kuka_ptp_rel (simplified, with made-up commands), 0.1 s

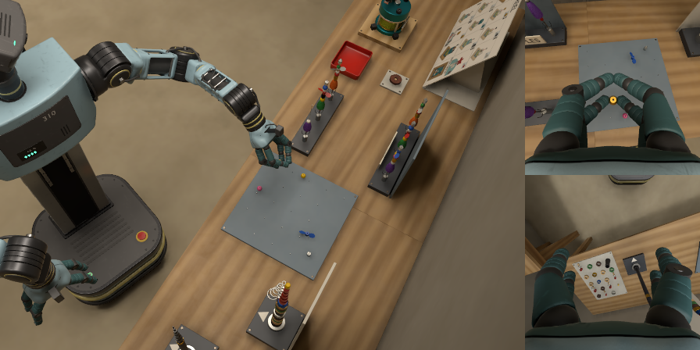R joints 129 33 -111 81 -59 97 134, 499 -172 1132, 0 0 -100, 0 100 0, 112, tips 19 -66 131, 19 66 131, -19 66 131, -19 -66 131. L joints -9 51 26 118 44 -74 108, 502 476 956, 69 14 -71, 21 -98 1, 0, tips 19 8 130, 19 -5 130, -19 -12 131, -19 14 131. Torso joints 665. Base. Camera 966 -86 2239, -32 34 -88, 66 75 5

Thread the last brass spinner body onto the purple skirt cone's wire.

L: PTP_REL {A1 -0.71, A2 -0.05, A3 4.31, A4 -1.88, A5 3.09, A6 -1.12, A7 -4.34}
